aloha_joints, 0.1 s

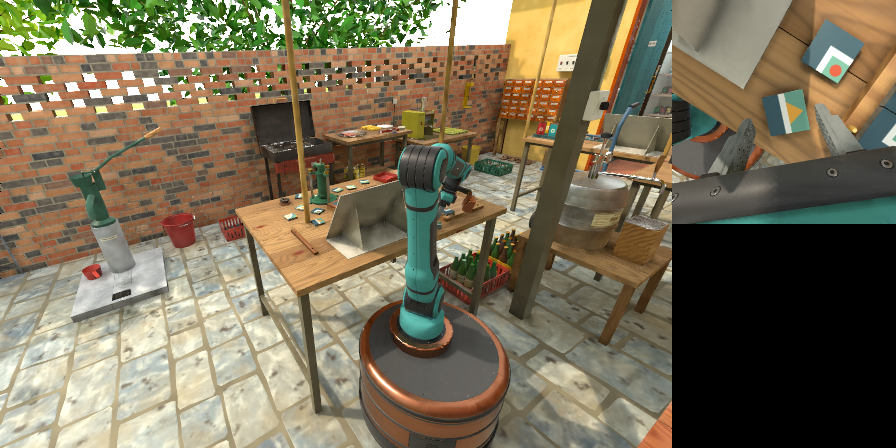R joints 66 -19 131 18 75 68, 266 -294 65, 23 21 -95, 65 -76 -1, 68. Base. Camera -573 795 697, 75 -48 -45, -55 -83 -5
[1.146, -0.338, 2.282, 0.309, 1.310, 1.187, 0.62, 0.000, 0.000, 0.000]

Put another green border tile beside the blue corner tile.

[1.147, -0.330, 2.301, 0.311, 1.284, 1.178, 0.62, 0.000, 0.000, 0.000]
